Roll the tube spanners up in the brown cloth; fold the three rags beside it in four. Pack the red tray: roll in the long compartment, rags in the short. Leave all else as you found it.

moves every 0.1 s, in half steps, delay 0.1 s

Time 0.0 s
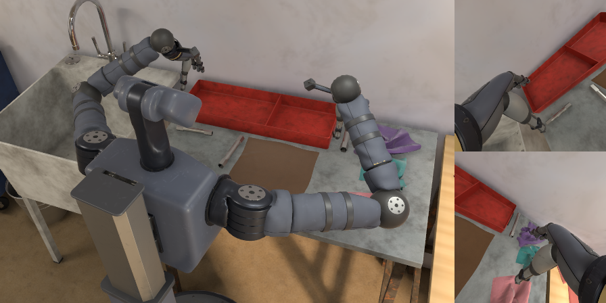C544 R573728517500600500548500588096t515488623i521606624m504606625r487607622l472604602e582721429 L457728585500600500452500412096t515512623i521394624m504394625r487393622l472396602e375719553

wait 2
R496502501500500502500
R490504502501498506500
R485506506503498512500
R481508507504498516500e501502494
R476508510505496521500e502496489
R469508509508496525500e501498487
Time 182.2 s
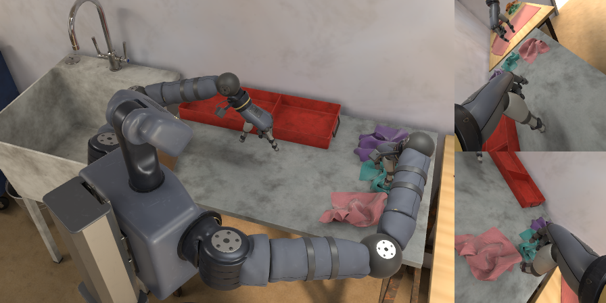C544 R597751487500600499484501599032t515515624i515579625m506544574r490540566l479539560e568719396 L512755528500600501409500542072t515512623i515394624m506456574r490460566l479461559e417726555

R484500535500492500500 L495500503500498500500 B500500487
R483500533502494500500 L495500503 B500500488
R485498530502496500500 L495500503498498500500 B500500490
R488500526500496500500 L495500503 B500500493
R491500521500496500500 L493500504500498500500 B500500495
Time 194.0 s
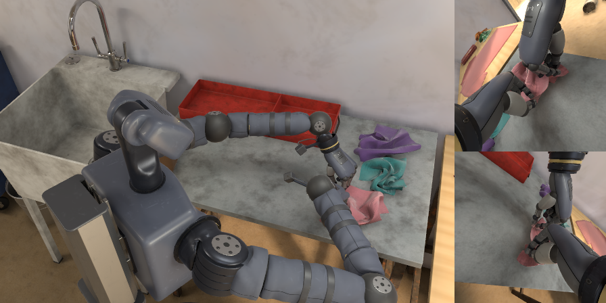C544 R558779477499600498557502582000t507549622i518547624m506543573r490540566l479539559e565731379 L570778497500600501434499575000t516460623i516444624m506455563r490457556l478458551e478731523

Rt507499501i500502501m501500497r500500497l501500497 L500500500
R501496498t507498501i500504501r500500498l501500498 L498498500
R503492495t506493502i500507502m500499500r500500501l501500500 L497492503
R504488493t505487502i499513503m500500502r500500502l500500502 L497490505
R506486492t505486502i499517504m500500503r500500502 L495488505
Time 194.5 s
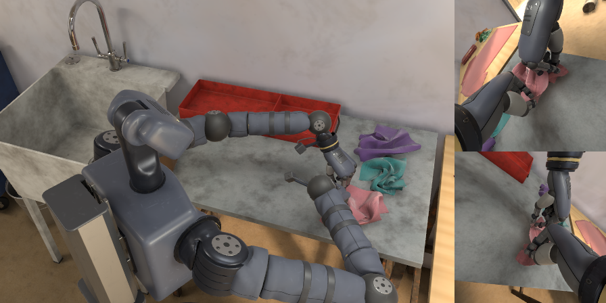C544 R559777476499600498557502582000t508546621i518546624m506543572r490540564l479539558e565730378 L569777498499600501433499575000t516460623i516444624m506455563r490457556l478458551e477730524

R508484492t505488502i500514503r500500502 L495486505
R508480492t504491501i499510500r500500501l500500501 L496484507
R509480494t502495500i499507499 L494482508
R509480496500498500500t501494500i498509499 L494482508
R509478496500496500500t501496501i499506500 L494482508
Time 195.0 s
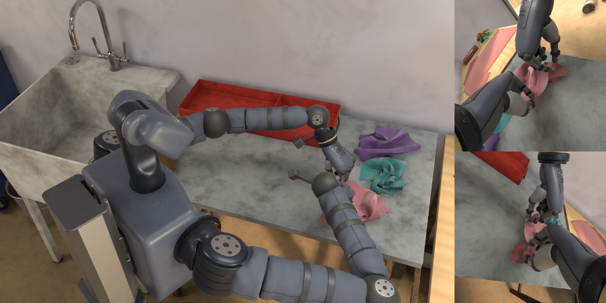C544 R561773474499600498557502582005t514532623i517560626m507543574r490540566l479539560e565728376 L568773500500600501434499575000t516460623i516444624m506455563r490457556l478458551e476729525

R509478496500494500500t501495501i499506500 L496482507
R507480496500492500500t500494501i499506500 L496482507
R508480498500492500500t501495500i499505499 L496484507
R508482498500492500500t500495500i499505499 L495484505
R506484499500492500500 L495486505
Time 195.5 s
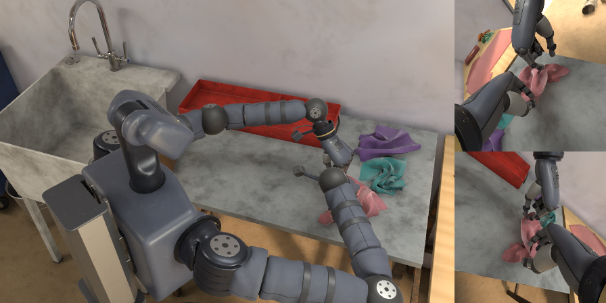C544 R564767473499600498551502586018t515524624i515570626m507543574r490540566l479539560e565725374 L567768502499600501433499575000t516460623i516444624m506455563r490457556l478458551e475727527

R504488499500494500500t500498500 L497490505
hold
hold
hold
hold
R503496489500494500500 L500492498500498500500
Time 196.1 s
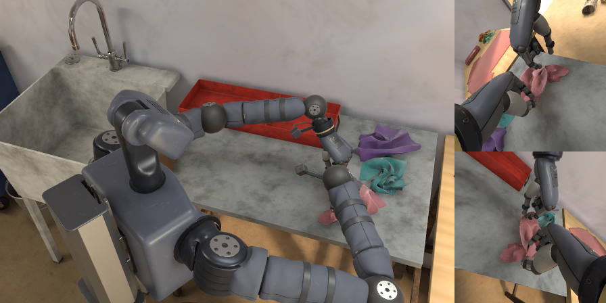C544 R564765473499600498548502588021t515522624i515573625m507543574r490540566l479539560e565724373 L566766502499600501433499575000t516460623i516444624m506455563r490457556l478458551e475726528

R506492476500486500500 L498484499500496500500
R509490469500482502500 L498480499500494500500
R508492467499480502500 L498478499500494500500
R511492469498478500500 L496474499500492500500
R511490470500478500500 L494472499500490500500
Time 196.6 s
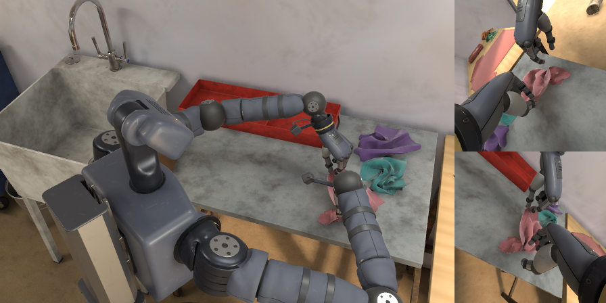C544 R567763465499600497532503595021t515522624i515573625m507543574r490540566l479539560e563722364 L565761502499600501429499571000t516460623i516444624m506455563r490457556l478458551e474724530

R512492472500478500500 L493470498500488500500
R514494474500476500500 L491468498500486500500e488478517
R516494473500474500500 L487464497500484500500e484478520
R517494475500472500500 L483460498500482500500
R515494478500472500500 L479460497500480500500
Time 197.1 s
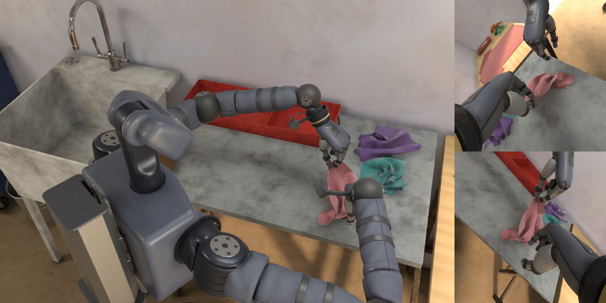C544 R571761458500600497509503600021t515522624i515573625m507543574r490540566l479539560e561720357 L562751501499600501420499560000t516460623i516444624m506455563r490457556l478458551e470719535

R513494478500474500500e495492489 L477460497500480500500
R512496483500476500500e499490494 L475462498498478500500
R511498487500478500500 L475464498498476500500
R508500492500480500500 L475468498500476502500
R507498494500484500500 L475470498500476502500
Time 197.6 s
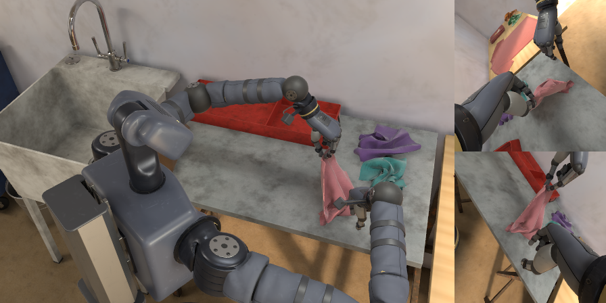C544 R574760454500600497488503599021t515522624i515573625m507543574r490540566l479539560e560719355 L556742501499600500410499543000t516460623i516444624m506455563r490457556l478458551e465715540

R507500494500486500500 L472472496500476500500t504471485
R505500495500486500500 L471474499500478500500
R503500497498488500500 L471478499500478500500
R503500497498492500500 L473480498500478500500
R501500498500492500500 L475484498500480502500
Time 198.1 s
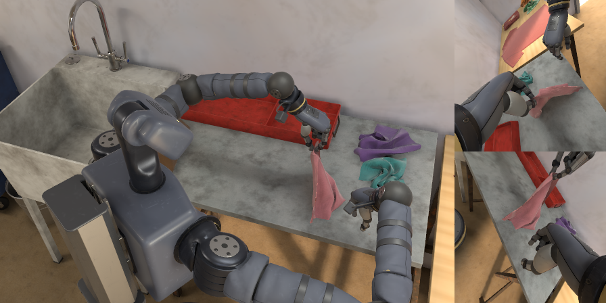C544 R576760452500600497475503597021t515522624i515573625m507543574r490540566l479539560e561720356 L548734500500600500402500520000t516460623i516445624m506455563r490457556l478458551e458710544

L479486499500482502500
R500500500500498500500 L487490499500490500500
hold
hold
hold
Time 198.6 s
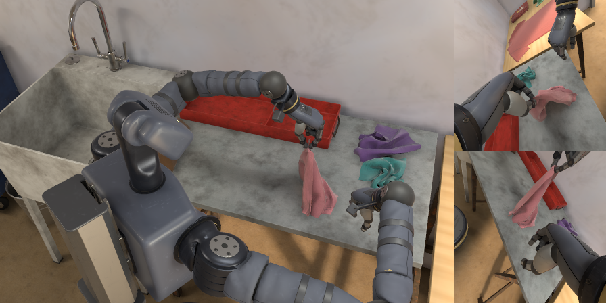C544 R576760452500600497472503596021t515522624i515573625m507543574r490540566l479539560e561720357 L545732500499600500401499512000t516460623i516445624m506455563r490457556l478458551e457708545

hold
hold
hold
hold
hold
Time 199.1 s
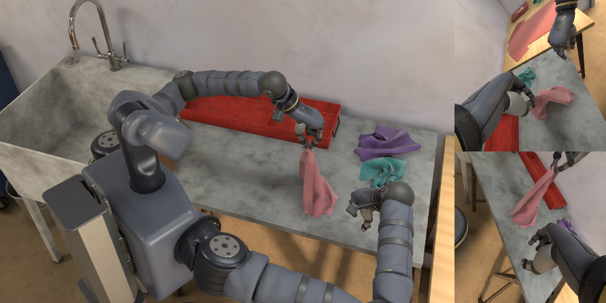C544 R576760452500600497472503596021t515522624i515573625m507543574r490540566l479539560e561720357 L545732500499600500401499512000t516460623i516445624m506455563r490457556l478458551e457708545

R500500500
hold
hold
hold
hold
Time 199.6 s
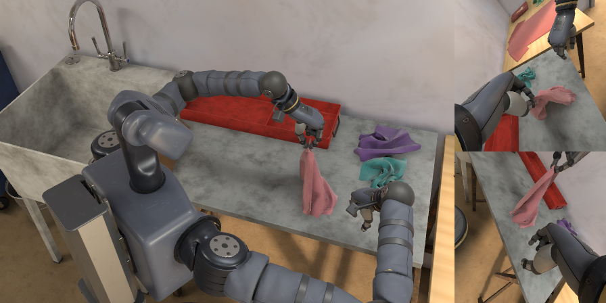C544 R576760452500600497472503596021t515522624i515573625m507543574r490540566l479539560e561720357 L545732500499600500401499512000t516460623i516445624m506455563r490457556l478458551e457708545

hold
hold
hold
hold
hold
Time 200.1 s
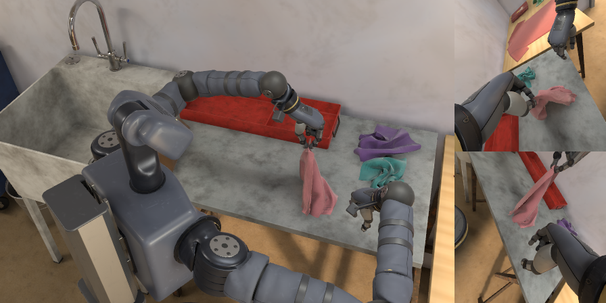C544 R576760452500600497472503596021t515522624i515573625m507543574r490540566l479539560e561720357 L545732500499600500401499512000t516460623i516445624m506455563r490457556l478458551e457708545

hold
hold
hold
hold
hold
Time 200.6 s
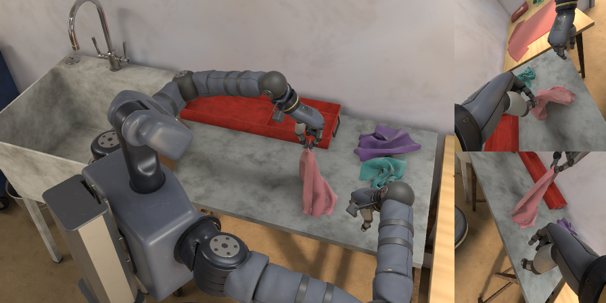C544 R576760452500600497472503596021t515522624i515573625m507543574r490540566l479539560e561720357 L545732500499600500401499512000t516460623i516445624m506455563r490457556l478458551e457708545

hold
hold
hold
hold
hold
L493500487500494500500e500492500
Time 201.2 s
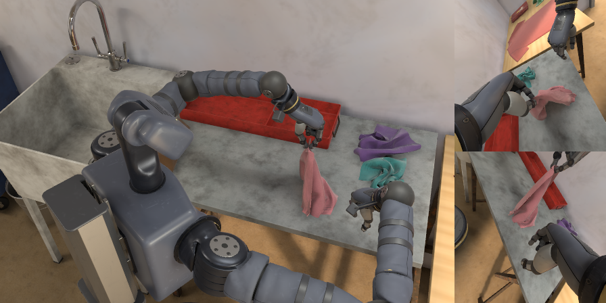C544 R576760452500600497472503596021t515522624i515573625m507543574r490540566l479539560e561720357 L545732500499600500401499512000t516460623i516445624m506455563r490457556l478458551e457708545

L486502475500488500500e498486500
L480504470500488500500e500494500
L478504470500488500500e505500497
L478506470500488500500e505498497
L476508471500488500500e503492497
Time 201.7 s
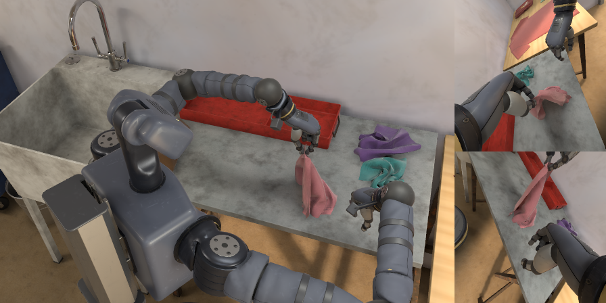C544 R576760452500600497472503596021t515522624i515573625m507543574r490540566l479539560e561719357 L541734493499600500400499502000t515460623i516445624m506455563r490457556l478458551e457706545

L477508473500490500500e503494497
L475510473500492500500
L474512478500494500500
L475516483
L470520489
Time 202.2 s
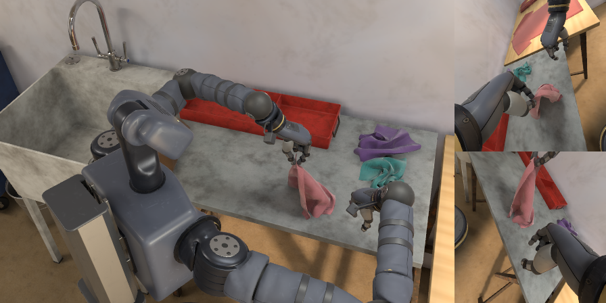C544 R576760452500600497472503596021t515522624i515573625m507543574r490540566l479539560e561720357 L534736486500600500400500494000t515460623i516445624m506455563r490457556l478458551e457707545

L465522492500500502500
L460524497
L457528500
L456530505
L456532506
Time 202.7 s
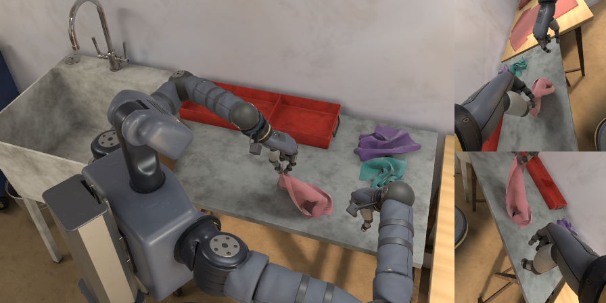C544 R576760452500600497472503596021t515522624i515573625m507543574r490540566l479539560e561720357 L523743485499600500400499494000t515460623i516445624m506455563r490457556l478458551e451711549

L461532509
L466530514
L467528516
L469528518
L471528517
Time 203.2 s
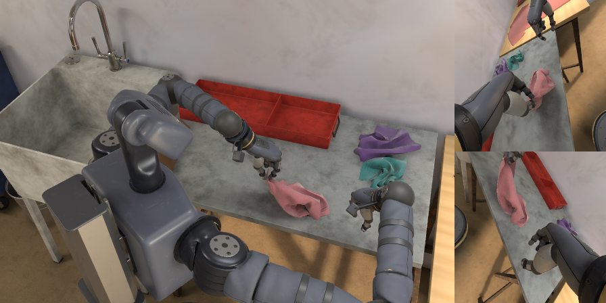C544 R576760452500600497472503596021t515522624i515573625m507543574r490540566l479539560e561720357 L513752489499600500400499494000t515460623i516445624m506455563r490457556l478458551e441716553

L471526517500502500500
L471526517
L474526519500502500500e459506508
L476526518
L478524518500502500500
